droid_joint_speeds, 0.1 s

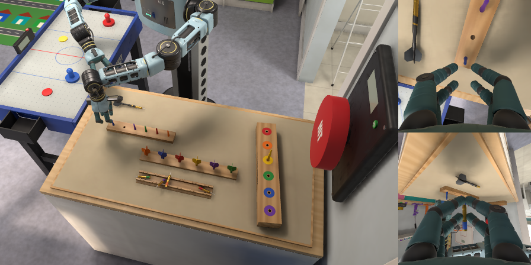R joints 52 60 -64 122 -93 40 69, 453 -53 122, 27 77 -58, -94 34 0, 0, tips 19 -6 131, 19 8 130, -19 10 132, -19 -10 131. L joints 85 6 -84 41 85 -90 -108, 607 80 87, -3 -4 -100, 79 61 -5, 22, tips 19 19 131, 19 -19 131, -19 -20 131, -19 20 131. Torso joints 643. Base. Camera 1090 874 1142, -49 -33 -81, -55 83 0

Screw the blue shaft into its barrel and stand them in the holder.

[0.00, 0.00, 0.00, 0.00, 0.00, 0.00, -0.01, 1.00, 0.000, 0.000, 0.000, 0.000, 0.000, 0.000, 0.000, 0.000, 0.000, 0.000, 0.000, 0.000, -0.10, -0.02, -0.07, 0.03, -0.12, 0.11, 0.10, 0.80, 0.000, 0.000, 0.000, 0.000, 0.000, 0.000, 0.000, 0.000, 0.000, 0.000, 0.000, 0.000, 0.000, 0.000, 0.000, 0.00]
